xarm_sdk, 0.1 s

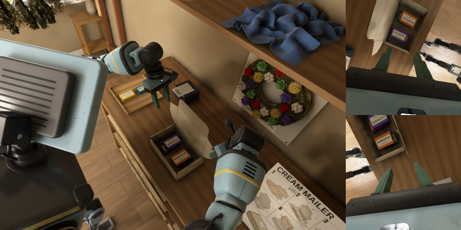R 630 -204 238, 2 35 -94, 98 -18 -4, 50. L 560 87 306, 2 -31 -95, -98 -19 4, 50. Base. Camera 250 -404 946, 37 50 -78, 82 -57 3
right.set_servo_cartesian([629.7, -203.8, 237.6, -177.5, -20.2, 79.0])
right.set_gripper_position(386)
left.set_servo_cartesian([559.9, 87.5, 306.0, 177.5, -17.8, -78.3])
left.set_gripper_position(384)
base.move(0.0, 0.0, 0.0)

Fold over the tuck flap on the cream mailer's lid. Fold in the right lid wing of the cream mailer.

right.set_servo_cartesian([643.7, -196.9, 245.6, -179.9, -19.1, 88.5])
left.set_servo_cartesian([600.3, 77.7, 315.4, 178.9, -18.1, -84.9])
base.move(-0.1, 0.1, 0.0)
